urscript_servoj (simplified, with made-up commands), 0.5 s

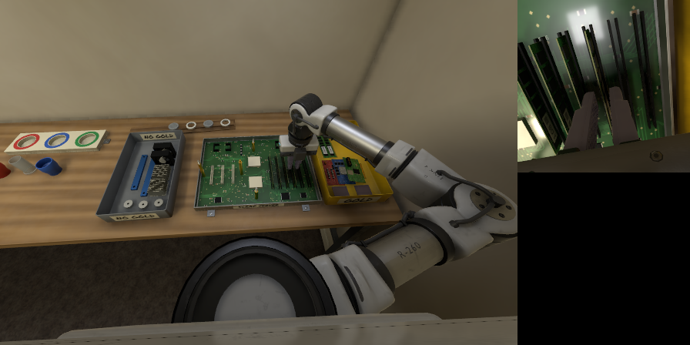R joints 77 90 -92 117 -91 88 39, 655 -138 867, 0 0 -100, 2 -100 0, 14. Torso joints 626. Base. Head -2 54. Camera 243 -3 1407, 58 -2 -81, -4 -100 0
servoj([1.3373, 1.5703, -1.6122, 2.0379, -1.5935, 1.5368, 0.6815])
rq_move(222)
set_torso([0.626])
set_base([0.000, 0.000, 0.0000])
set_head([-0.0395, 0.9507])

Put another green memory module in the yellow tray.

servoj([1.3408, 1.5556, -1.6310, 2.0338, -1.6081, 1.5219, 0.6752])
rq_move(254)
